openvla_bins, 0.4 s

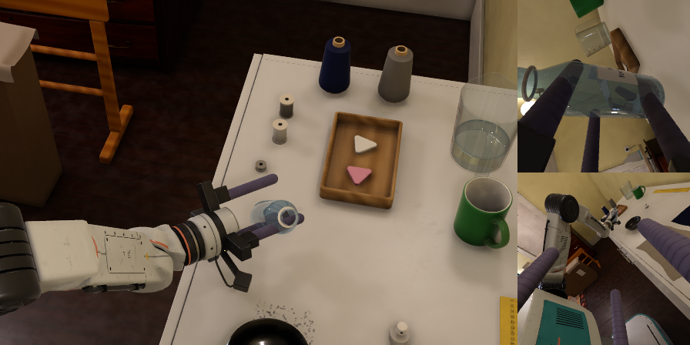R -336 426 548, 41 -54 73, 91 22 -35, 116. L 35 55 1245, 84 -30 46, -23 57 79, 76. Camera 1068, 1 -66 -75

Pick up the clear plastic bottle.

128 128 128 128 128 128 255 117 159 104 171 124 168 150
